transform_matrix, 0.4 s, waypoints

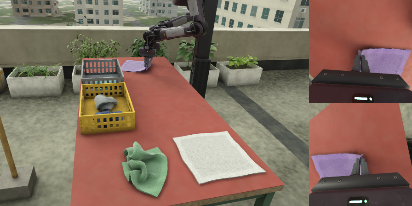R 262 -122 854, 4 -1 -100, -99 12 -4, 4. L 288 92 854, 4 0 -100, 99 -13 4, 4. Base. Camera 218 1687 1391, 0 -89 -47, -100 -3 5
right matrix: -0.123 -0.991 0.043 0.262 -0.992 0.123 -0.008 -0.122 0.002 -0.044 -0.999 0.854; gripper: 0.004
left matrix: 0.127 0.991 0.041 0.288 0.992 -0.127 -0.003 0.092 0.002 0.041 -0.999 0.854; gripper: 0.004
base: 0.000 0.000 0.000

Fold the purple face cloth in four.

right matrix: -0.129 -0.992 0.009 0.229 -0.992 0.129 -0.001 -0.117 0.000 -0.009 -1.000 0.822; gripper: 0.000
left matrix: 0.126 0.992 0.007 0.255 0.992 -0.126 0.003 0.096 0.004 0.006 -1.000 0.823; gripper: 0.000
